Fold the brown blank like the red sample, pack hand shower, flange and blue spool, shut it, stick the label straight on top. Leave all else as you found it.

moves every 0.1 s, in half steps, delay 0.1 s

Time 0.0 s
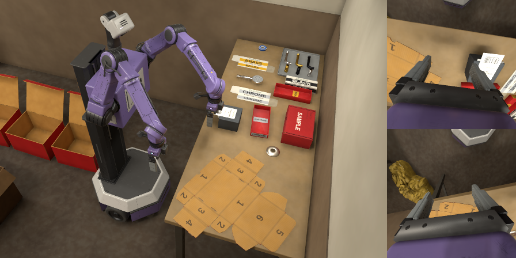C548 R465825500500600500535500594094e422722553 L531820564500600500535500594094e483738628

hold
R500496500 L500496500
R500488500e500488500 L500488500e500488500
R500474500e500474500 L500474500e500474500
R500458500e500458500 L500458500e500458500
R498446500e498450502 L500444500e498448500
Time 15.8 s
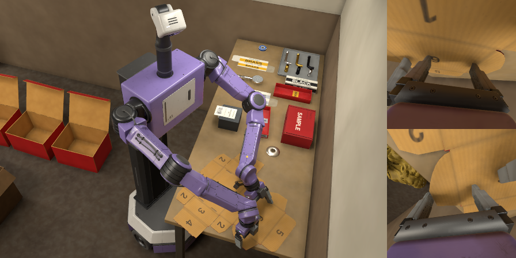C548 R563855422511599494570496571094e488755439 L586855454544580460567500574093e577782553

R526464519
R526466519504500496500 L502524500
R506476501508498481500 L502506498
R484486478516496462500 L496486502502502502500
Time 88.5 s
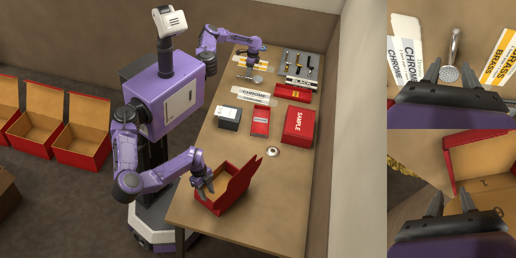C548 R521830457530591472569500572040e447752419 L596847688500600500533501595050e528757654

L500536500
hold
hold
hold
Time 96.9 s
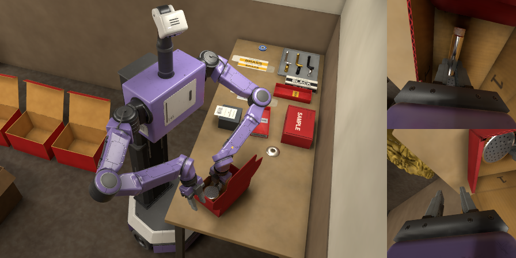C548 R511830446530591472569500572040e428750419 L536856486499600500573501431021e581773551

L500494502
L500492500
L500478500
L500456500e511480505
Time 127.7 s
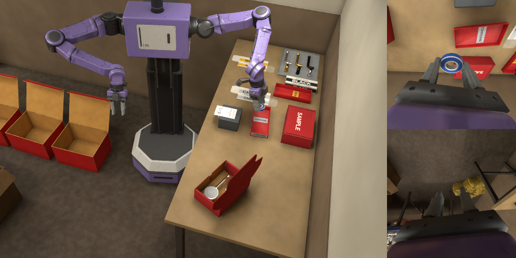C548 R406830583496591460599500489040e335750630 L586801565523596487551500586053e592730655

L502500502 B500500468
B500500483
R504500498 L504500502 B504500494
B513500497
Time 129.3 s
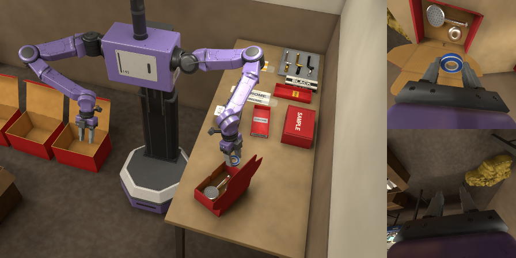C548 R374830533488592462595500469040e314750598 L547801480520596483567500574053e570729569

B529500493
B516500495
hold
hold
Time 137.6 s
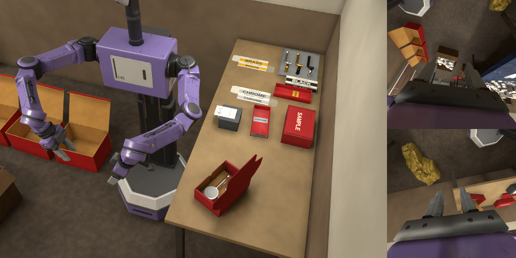C548 R381781475542590492529494595040e329738558 L431770444457588519471506405066e498748500

hold
B500500501
B502500508
B506500520
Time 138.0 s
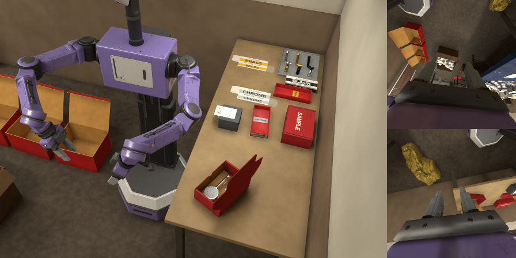C548 R381781475542590492529494595040e329738558 L431770444457588519471506405066e498748501

L504500500 B510500534
R506502495 B514501547
B518501559
L506502497 B521501568
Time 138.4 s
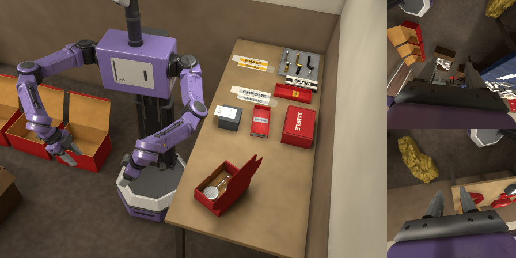C548 R390781468543590496521495598040e333738546 L443769441455588515479506402066e506748502

R504500498 B522501574
B523502580
L502498502 B524502582
B525502581
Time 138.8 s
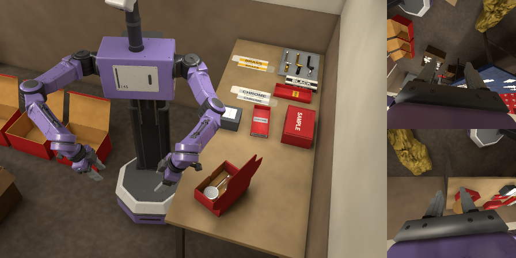C548 R419781451543590505501494600040e346738516 L476770435453588506499506400066e525748508

B524502577
B522502572
B519501564
B516501554
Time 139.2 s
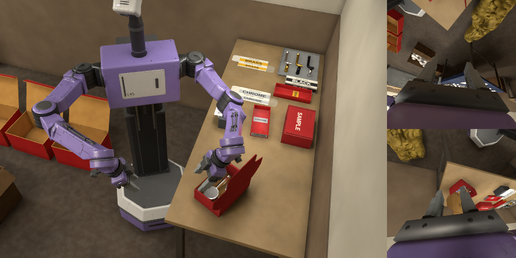C548 R453782439540590514479494598040e367738487 L512770437453588495521506402066e543748519

B513501543
R496498502 L494498503 B509501530
B505500516
R494500501 L494500499 B501500509
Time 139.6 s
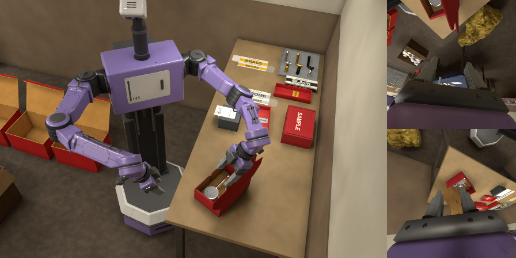C548 R473781437538591519467494594040e382738473 L532770442454588489533506406066e553748527

R492498501 L494498499 B500500516
R496498502 L496498500 B499500532
L504498504 B500500549
R510500503 B500500562
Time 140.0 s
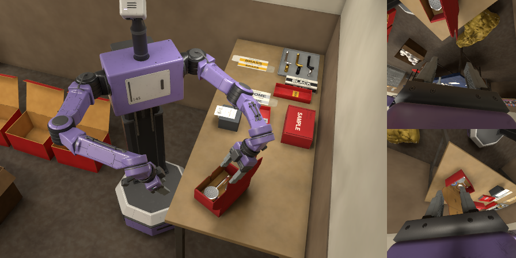C548 R478781438538590521462495593040e387738470 L537769445455588487538506408066e555748532

B500500571
R504500502 L504500502 B500500575
L498498502 B500500576
B500500573
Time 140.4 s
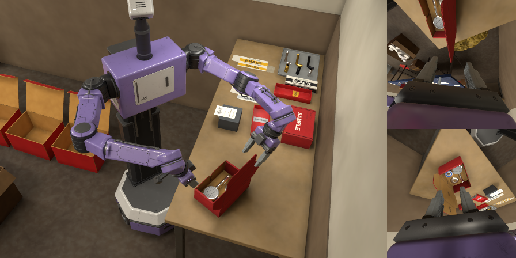C548 R506782447533590527446494584040e409738461 L563770466458588479555506416066e562748554

B500500566
B500500555
B500500542
L496500496 B500500526
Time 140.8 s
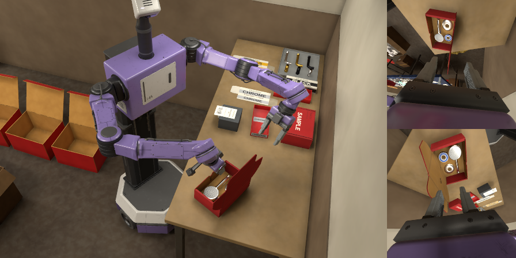C548 R530781461527591533431494572040e432738456 L582770490462588471569506428066e565748576

R494500497
R493500495 L493498493
hold
R498500498
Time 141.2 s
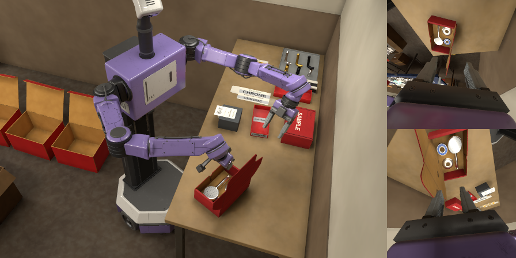C548 R535781465526591534428494569040e438738456 L586770497464588469572506431066e565748582

hold
hold
L500500502
hold
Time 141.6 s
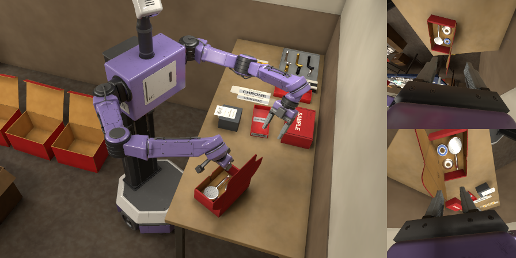C548 R535781465526590534428494569040e437738456 L585770496464588470572506431066e565748581

hold
hold
hold
R534494474 L500538504500500500474
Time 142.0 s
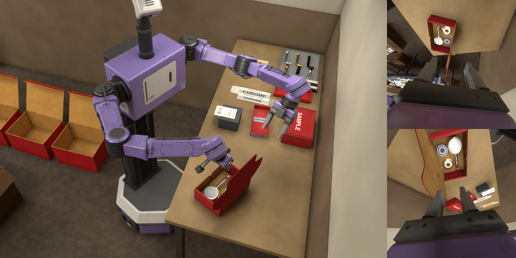C548 R535781465526590534428494569040e437738456 L585770496464588470572506431066e565748581

R569488447 L498576504
R586484435500498502500 L499614506e507566527
R566490455 L503638506e501578526
R534496480 L503636508e498570524
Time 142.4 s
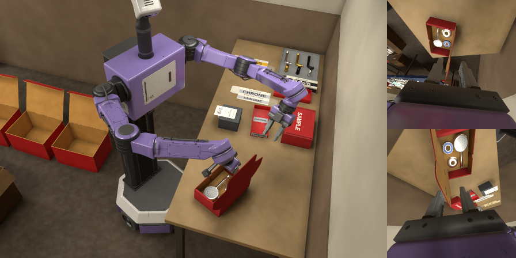C548 R543780458525590535428494569040e448737461 L585779496464588470572506431040e566753584

R508498495498500498500 L497594506e500542518
L492542503
L494508501
hold
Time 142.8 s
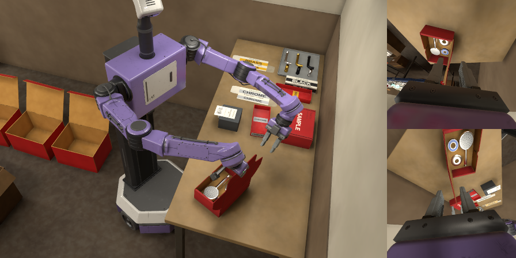C548 R547779456525591535427494568040e454737464 L585797497464588470572506431040e566762587

hold
hold
hold
R500498502 L500496502
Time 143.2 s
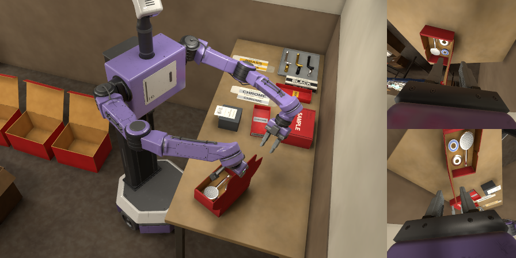C548 R547779456525591534427494568040e454737464 L585798497464588470572506431040e566762587

hold
hold
hold
L500500502
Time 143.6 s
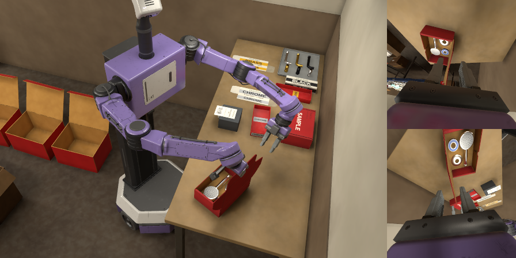C548 R547779456525591534427494568040e454737464 L585797497464588470572506431040e566762588

hold
L498500500
R503520508 L489522491498500498500
R508548519498500498500 L476552480
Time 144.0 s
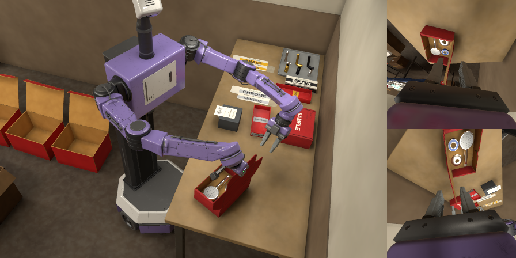C548 R547779456525591534427494568040e454737464 L585797498464588470572506431040e566762588

R515574527 L467578471498500498500e485542493
R519580528 L465582469
R514562521 L473562477
R509534513 L487534487
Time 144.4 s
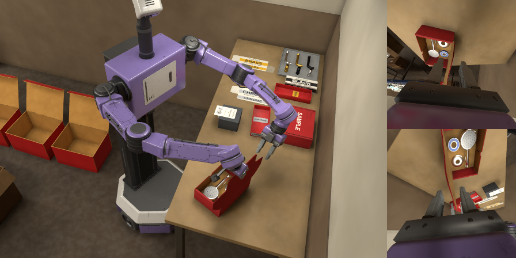C548 R549789459525591533427495568040e454741464 L581807494465588469572505431040e564767587

R503510506e500512500
hold
hold
hold
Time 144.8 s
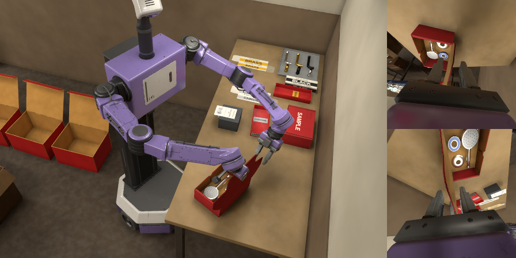C548 R550793461526591533427495568040e455743464 L579812492465588469572504431040e564769586

hold
hold
R500500500500500500460 L498500500500500500460
hold
hold
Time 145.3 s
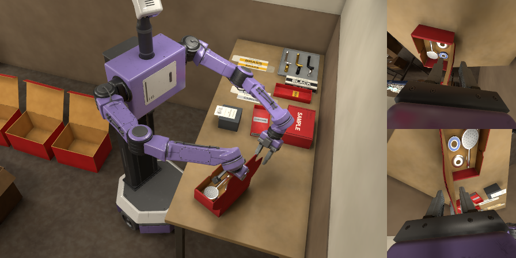C548 R550793461526591533427495568023e455744464 L579812492465588468572504431026e564769586

L500500500
R500500502
Re498478502
Re501460506
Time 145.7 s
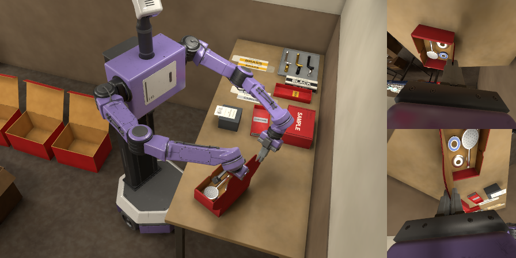C548 R550793461526591533427496568006e455744464 L579812492465588468572504431002e564769586

Re503448510
Re505448514
Re510446519
R500500500e514448523
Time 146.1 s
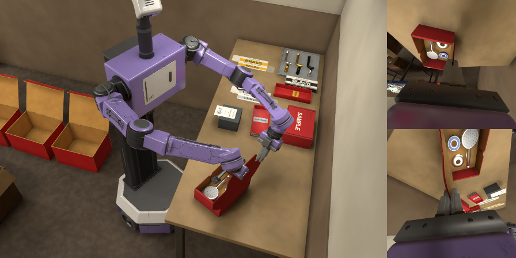C548 R550793461526590534427496568006e455737465 L579812492465588468572504431002e564769586

Re515450527
Re515454529
Re517456532
Re520460534
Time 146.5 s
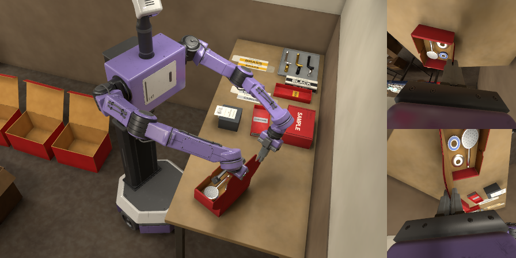C548 R550793461526590534427495568006e458728469 L579812492465588468572504431002e564769586

Re522466536
Re524470538
R498502502489502489500e501444532
R493504507473502473500
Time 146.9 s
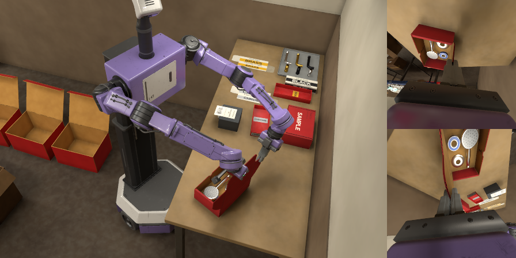C548 R550793461526590534427496568006e461722474 L579812492465588468573504431002e564769586

R487506513457502456500
R480510518446500445500
R480514520441500440500
R480518518439498438500
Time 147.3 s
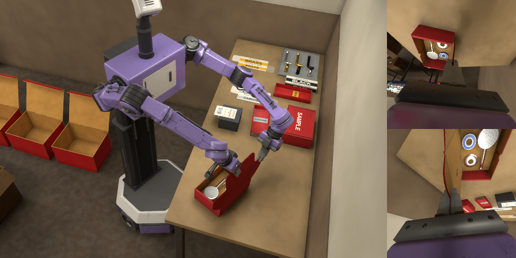C548 R548793463549586512431530566006e453707478 L579812492465588468572504431002e564769586

R484522518439498436500
R486526516439498436500
R487528513441500436500e525526491
R491528511441500436500e551552489 L502500498500500500500
